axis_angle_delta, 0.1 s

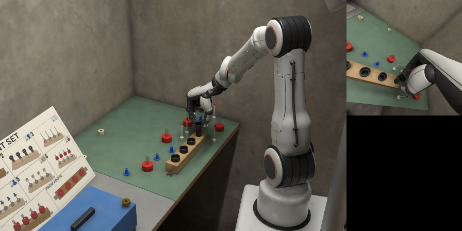R 410 -414 104, -1 1 -100, 89 -46 -1, 15, tips 21 41 177, 22 90 178, 9 64 89, -15 61 79, -31 59 72. Base. Camera 115 1012 959, 24 -84 -49, -96 -27 -1

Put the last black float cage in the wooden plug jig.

position: 0.0 -0.1 -0.6; rotation: 0.20 -0.91 -0.35 0.1; gripper: 0.0; thumb: 0.1 0.9 -0.2; index: 0.1 -0.9 -0.3; middle: 0.0 -0.1 0.1; ring: 0.0 0.1 0.0; little: 0.1 -0.1 0.1
base: 0.0 0.0 0.0
